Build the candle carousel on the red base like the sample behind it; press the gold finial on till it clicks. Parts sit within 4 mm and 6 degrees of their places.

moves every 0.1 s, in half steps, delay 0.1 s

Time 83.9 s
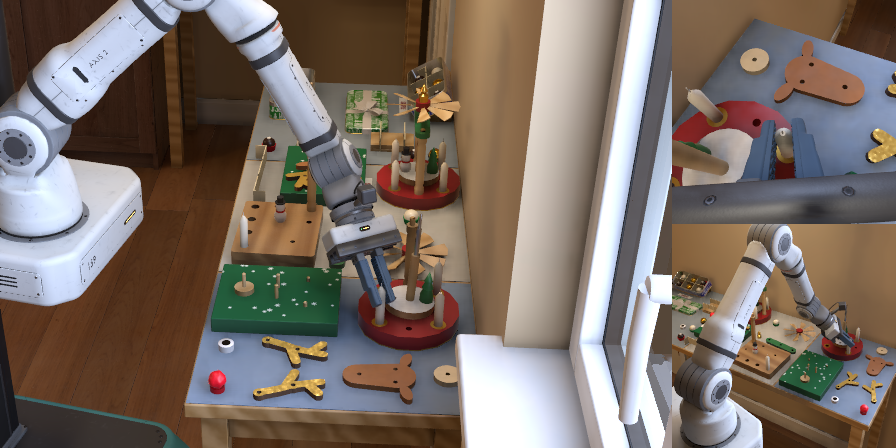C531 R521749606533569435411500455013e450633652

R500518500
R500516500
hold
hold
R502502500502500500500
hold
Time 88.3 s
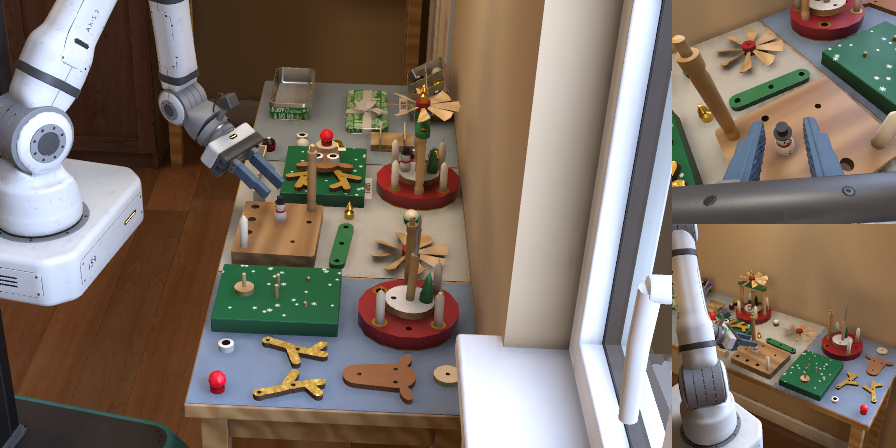C531 R476744687572551452445500417033e421623703

hold
hold
hold
R509512493
R516524486498500498500
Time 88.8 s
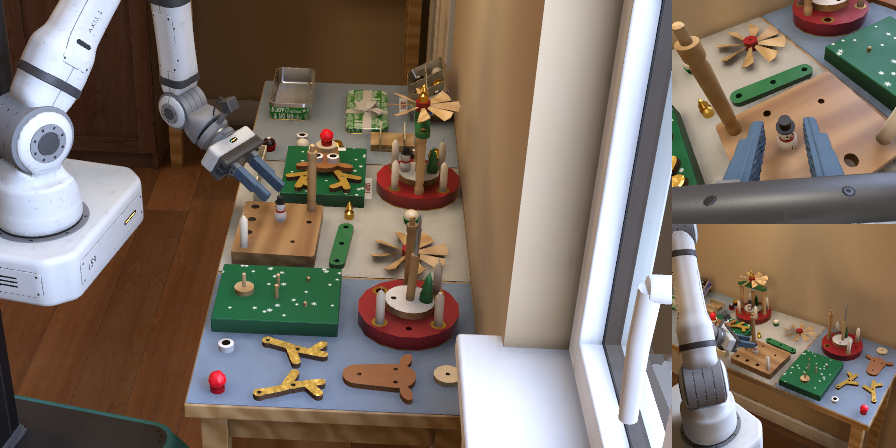C531 R476746688572551453445500416033e423624705

R520528485
R515522490
R509514493
R505508497
hold
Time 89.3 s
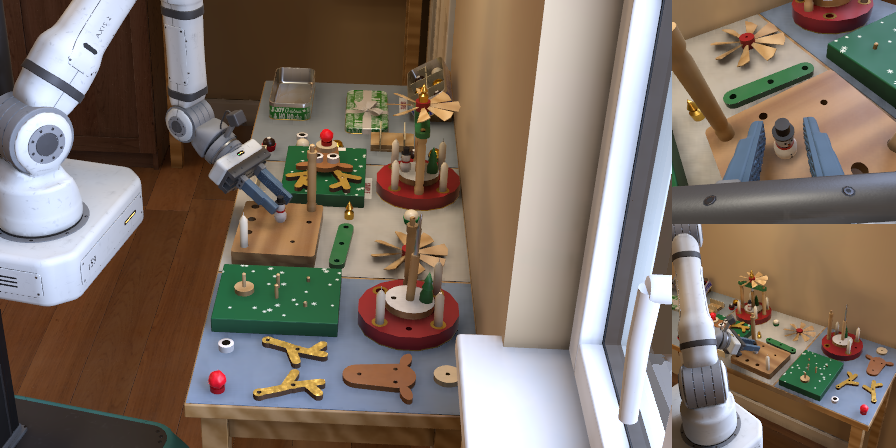C531 R480751685573550452445500416033e429630706

R502500500
R500500500500500500479
hold
hold
hold
hold
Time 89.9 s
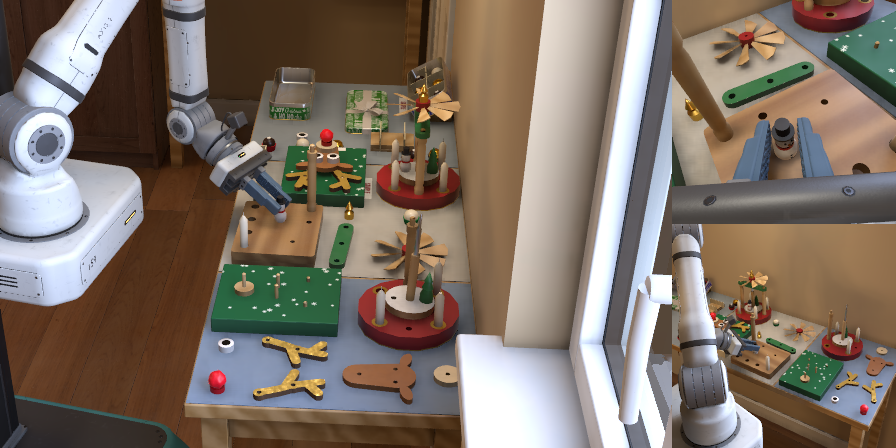C531 R480751685573550452445500416020e430630706

hold
R500500500500500500492
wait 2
R500484500
R505470495
R525462465
R550468432
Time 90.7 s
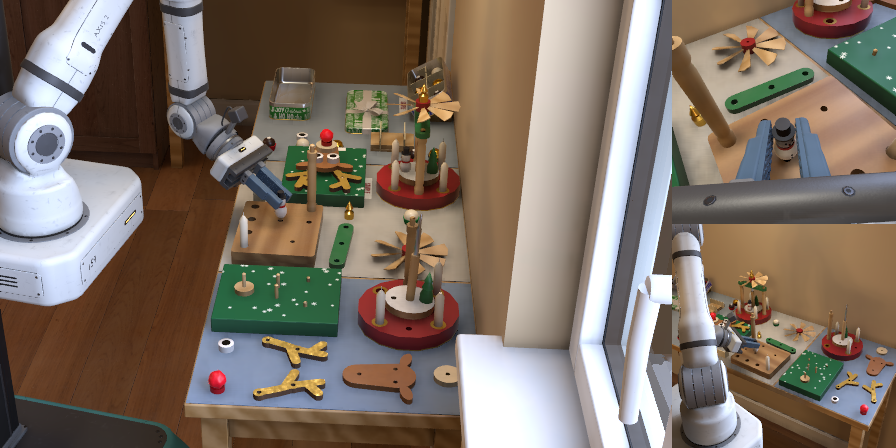C531 R481748684573550452445500416019e428628704

R567476408500500502500
R570482402500498502500
R570486402
R572490403498498502500
R572492403498498502500
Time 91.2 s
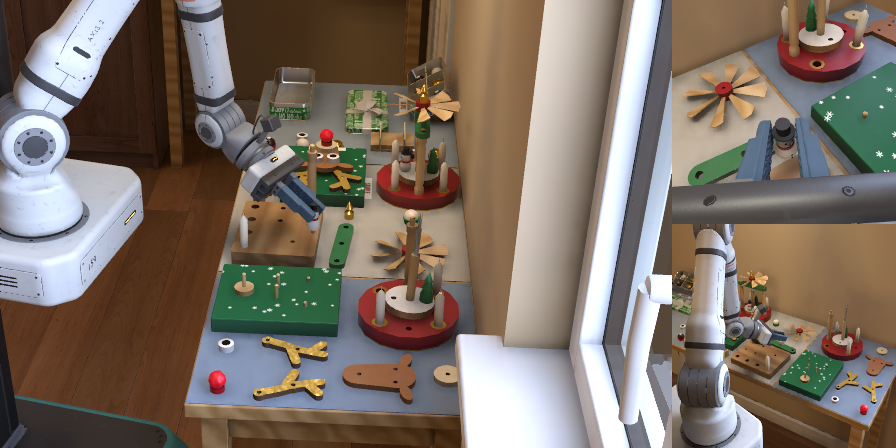C531 R499743659572551453446499416019e435623680

R572492403498496502500
R572494403
R572494403
R570496402500498502500
R568496404
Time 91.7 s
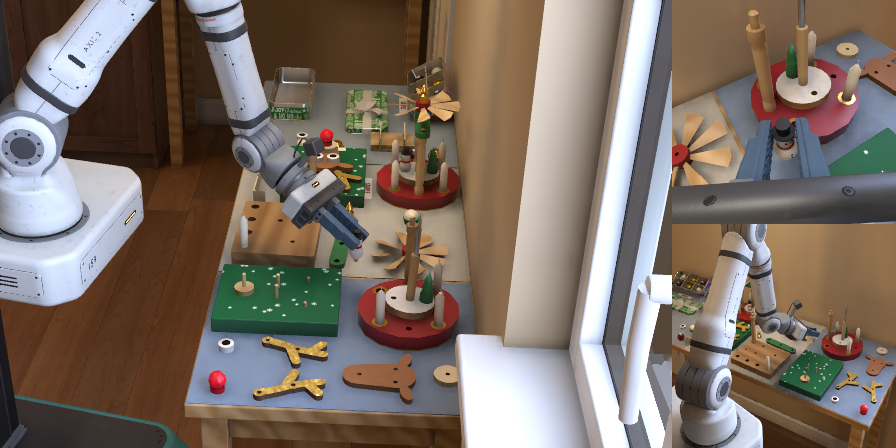C531 R515742637572551454448498415019e440624665

R560500417
R547504436498498500500
R534504456
R522506471
R512506484
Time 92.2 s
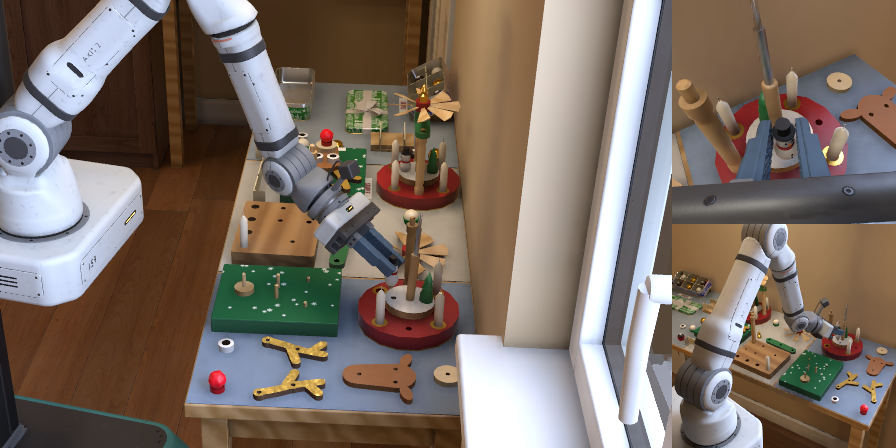C531 R528742620573552455449497414019e445628652

R505504493
R500502498
hold
R500500500
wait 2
R500502500502498502500
R500506502502496502500
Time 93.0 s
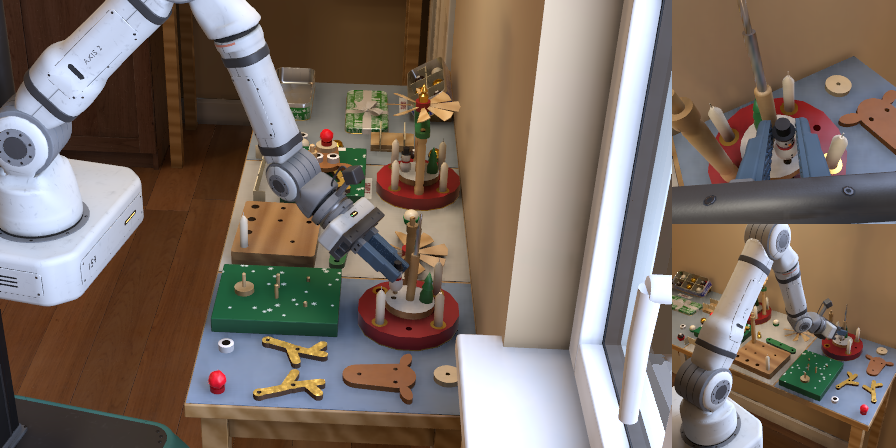C531 R528743619573552455449497414019e445629651

R500510502502496502500
R498514502
R498514500
R498512500
R498510500
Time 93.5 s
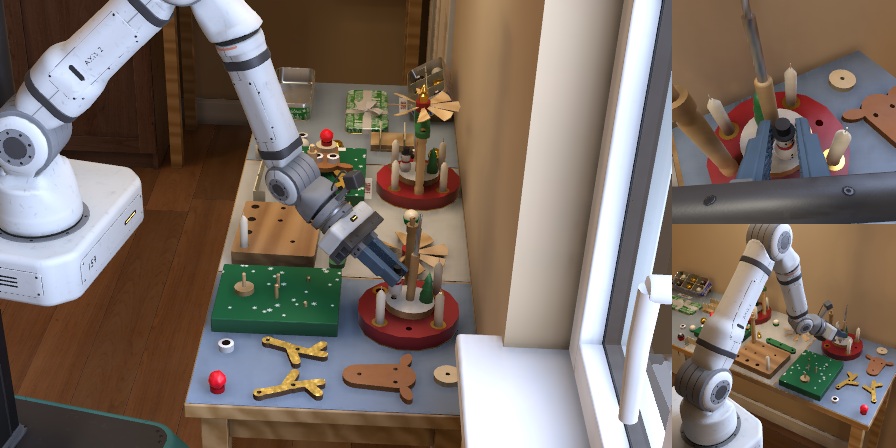C531 R528746619573553457451497413019e447630650

R498510498503500496500
R496512497503500490500
R496506497503500490500
R498500502501500494500
R500498500
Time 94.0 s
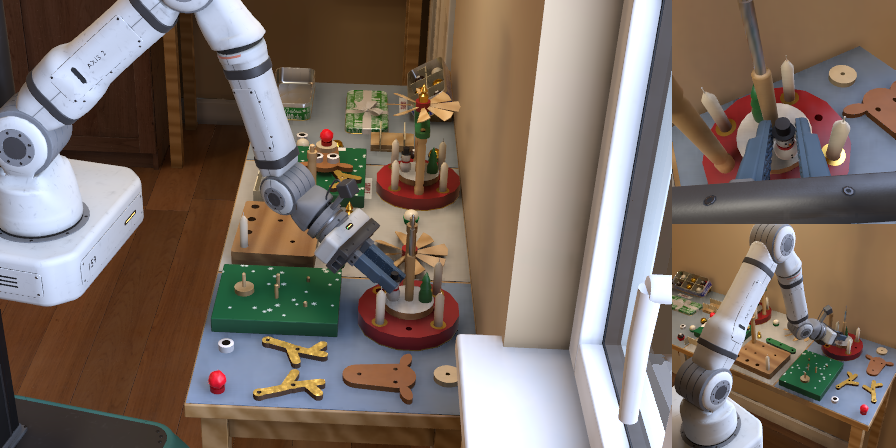C531 R527748618575550458451501413019e448632649

hold
hold
hold
R500500500500500500514
hold
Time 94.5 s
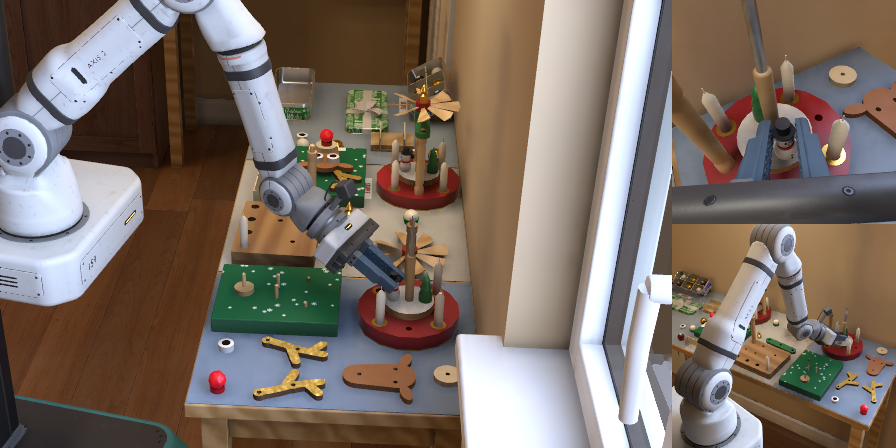C531 R527748618576550458451501413019e448632649

hold
hold
hold
hold
hold
